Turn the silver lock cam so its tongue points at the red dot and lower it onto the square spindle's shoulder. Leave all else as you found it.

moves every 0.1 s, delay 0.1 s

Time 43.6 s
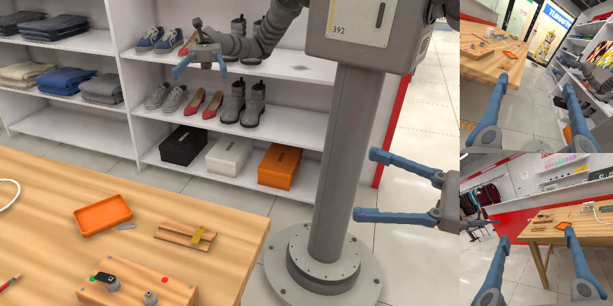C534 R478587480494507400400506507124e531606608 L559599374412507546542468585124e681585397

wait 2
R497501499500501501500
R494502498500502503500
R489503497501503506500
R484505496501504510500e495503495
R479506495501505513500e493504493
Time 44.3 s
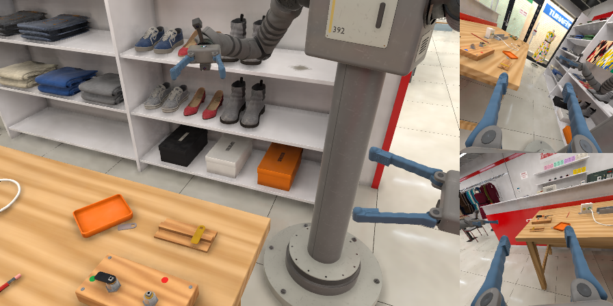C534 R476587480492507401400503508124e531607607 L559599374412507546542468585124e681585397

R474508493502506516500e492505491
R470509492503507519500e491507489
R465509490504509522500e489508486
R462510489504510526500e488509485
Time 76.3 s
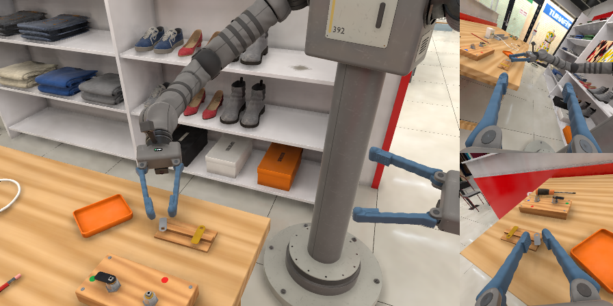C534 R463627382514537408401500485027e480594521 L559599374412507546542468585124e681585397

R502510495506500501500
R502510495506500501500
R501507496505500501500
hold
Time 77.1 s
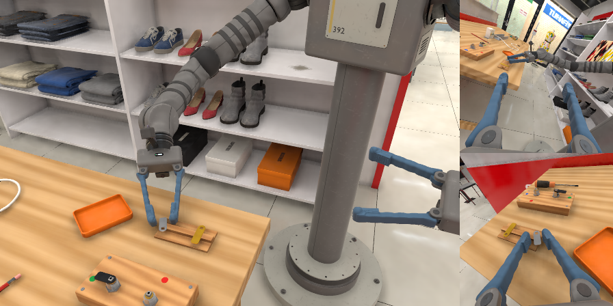C534 R464630380513545412401500485027e479592517 L559599374412507546542468585124e681585397

hold
hold
hold
hold
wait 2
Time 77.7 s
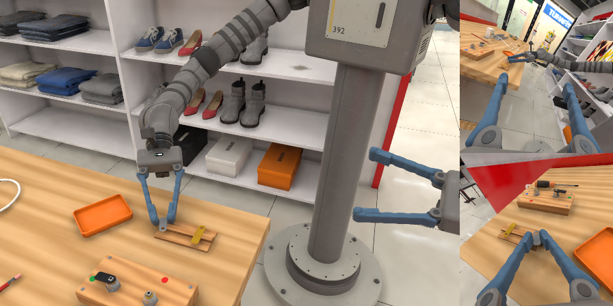C534 R464630380513545412401500485015e479592517 L559599374412507546542468585124e681585397

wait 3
R500491499
R501482495501502500500
R502476483502507500500
R505476470504513500500
R507477458505518500500
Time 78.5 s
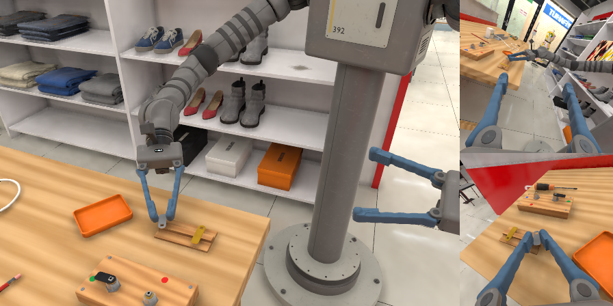C534 R464626379511546412401500487015e478589517 L559599374412507546542468585124e681585397

R507478453505521500500
R506482455503520500500
R505486459501518501500
R505492465500515501500
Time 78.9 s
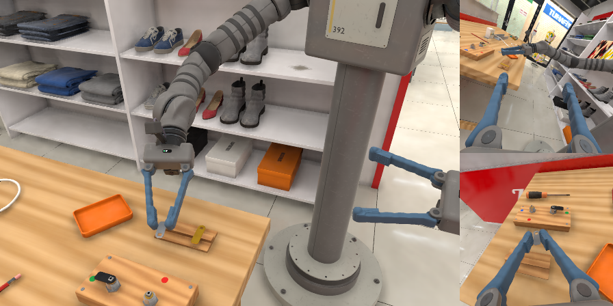C534 R467619365494550414400501507015e481584504 L559599374412507546542468585124e681585397

R505496470499512501500
R504499473498510501500
R504502474498509501500
R505503474497509501500e524498472
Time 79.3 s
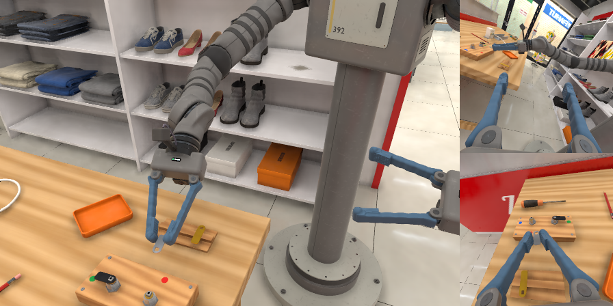C534 R468617354482550415402500521015e489584493 L559599374412507546542468585124e681585397

R506504474497509501500e515482472
R506504476497508501500e507466472
R503502479497507501500e504457472
R499501487498505501500e503466479
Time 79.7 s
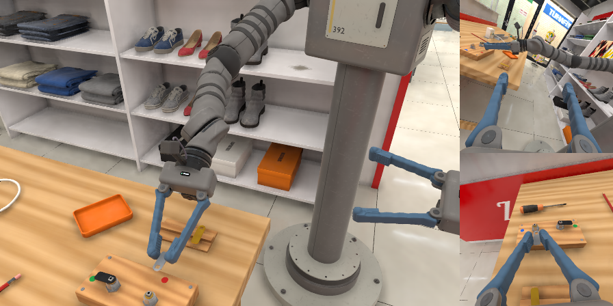C534 R470618346473546416405500530015e495580483 L559599374412507546542468585124e681585397

R497500494499503500500
hold
hold
hold
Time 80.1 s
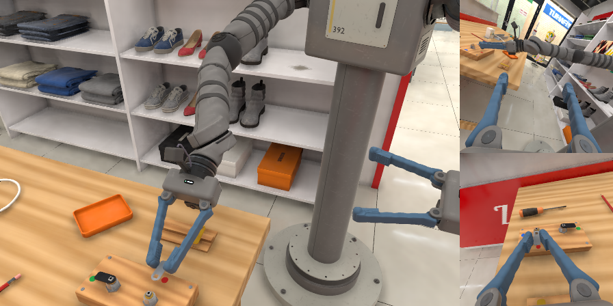C534 R470619342469545416406500534015e496571478 L559599374412507546542468585124e681585397

R500500500
R499500498
R498501494
R497502490501500499500
R496502488
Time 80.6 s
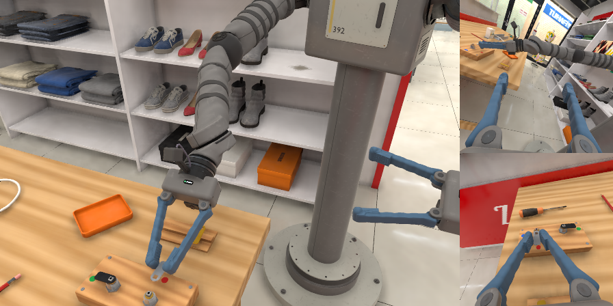C534 R470619342469545416406500535015e496571478 L559599374412507546542468585124e681585397

R496501488
R496501489
R496502491
R498504494500500500500
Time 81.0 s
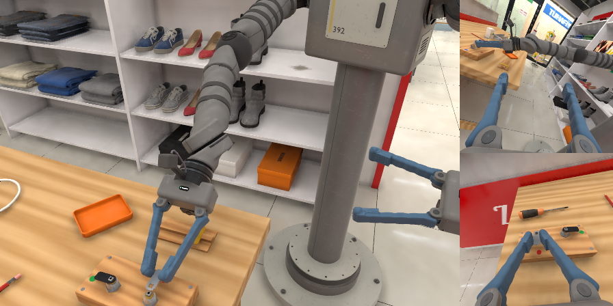C534 R469619338470546416406501534015e503569472 L559599374412507546542468585124e681585397

R499504497
R500503499
hold
hold
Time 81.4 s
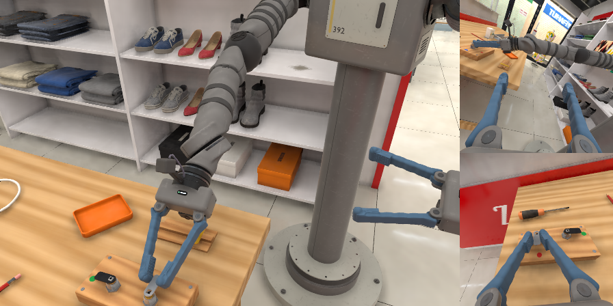C534 R468620336470546416406501534015e508569469 L559599374412507546542468585124e681585397

hold
R500501500
R500502500499500500500
R500503500
R500503500
hold
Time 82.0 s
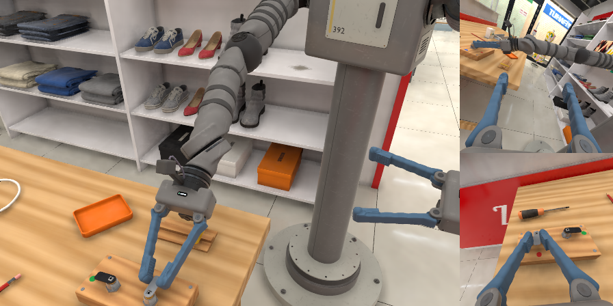C534 R468621336470545416406501534015e508569469 L559599374412507546542468585124e681585397

hold
hold
R500500500
hold
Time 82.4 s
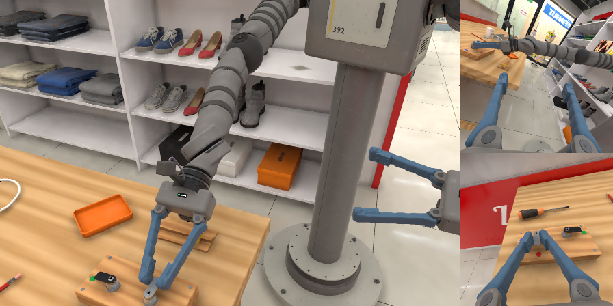C534 R468622336470545416406501534015e509569469 L559599374412507546542468585124e681585397

hold
hold
R500501500
hold
R500502500
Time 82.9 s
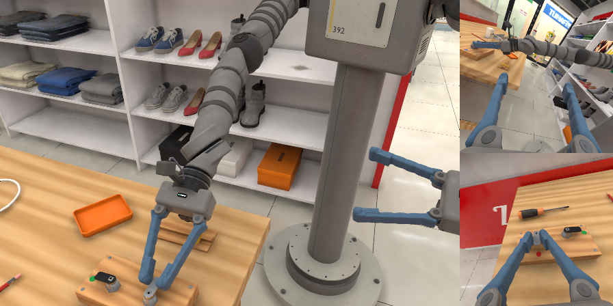C534 R468622336470545416406501534015e509569469 L559599374412507546542468585124e681585397

R500502500
R500502500
hold
hold
